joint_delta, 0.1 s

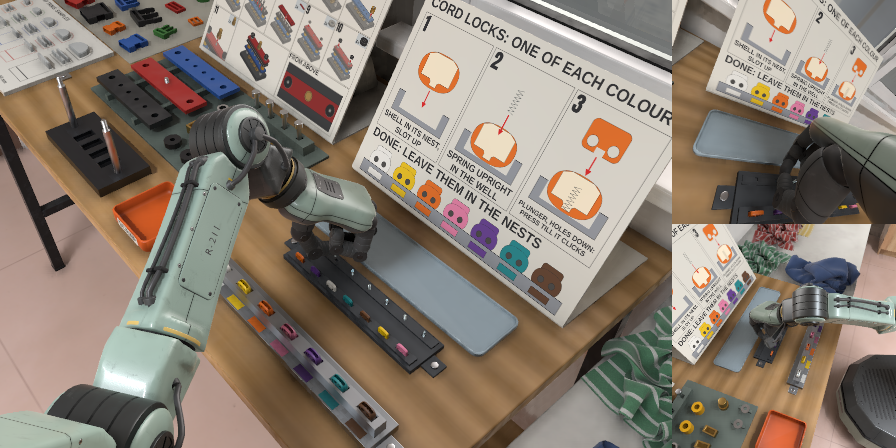R joints -15 30 81 -33 -92 56, 724 70 25, 0 0 -100, 67 -75 0, 0, tips 22 48 129, 25 64 131, 8 54 78, -14 51 69. Torso joints 585. Base. Camera 162 -255 713, 62 36 -70, 49 -87 -1

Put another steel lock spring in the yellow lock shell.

R486477556485490478500t500504498i501496498m500500500r500500501 B500500500
